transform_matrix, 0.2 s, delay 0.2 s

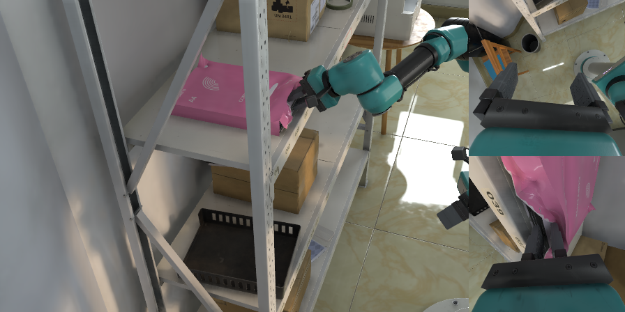R 740 24 1336, 75 -31 -58, 53 -22 82, 16. L 423 364 1255, 45 -27 -85, -77 -60 -22, 94. Camera 853 1199 2133, 4 -77 -64, -100 1 -7
right matrix: 0.386 0.531 0.754 0.740 0.923 -0.224 -0.314 0.024 0.002 0.817 -0.577 1.336; gripper: 0.016
left matrix: 0.451 -0.769 0.453 0.423 -0.754 -0.600 -0.267 0.364 0.477 -0.222 -0.851 1.255; gripper: 0.094

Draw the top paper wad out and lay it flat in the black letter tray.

right matrix: 0.393 0.676 0.624 0.740 0.920 -0.289 -0.266 0.023 0.000 0.678 -0.735 1.333
left matrix: 0.451 -0.769 0.453 0.423 -0.754 -0.600 -0.267 0.364 0.477 -0.221 -0.850 1.255
